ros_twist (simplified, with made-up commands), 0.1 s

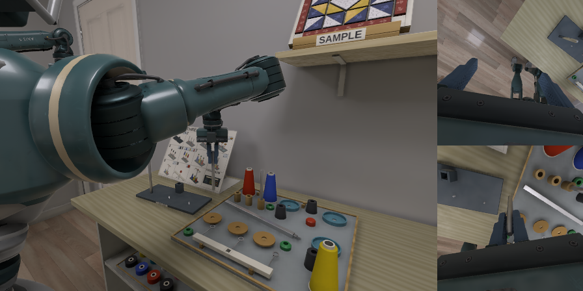R 517 -256 991, 1 0 -100, 13 -99 0, 12. L 494 308 1231, 0 0 -100, 0 -100 0, 110. Base. Camera -224 -430 1217, 96 20 -22, 20 -98 -1

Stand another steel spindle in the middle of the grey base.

right_twist: {linear: {x: 0.003, y: 0.147, z: -0.028}, angular: {x: -0.03, y: 0.02, z: 0.67}}
right_gripper: {position: 0.000}
left_twist: {linear: {x: 0.000, y: 0.000, z: 0.000}, angular: {x: 0.00, y: 0.00, z: 0.00}}
left_gripper: {position: 0.110}
cmd_vel: {linear: {x: 0.000, y: 0.000}, angular: {z: 0.00}}
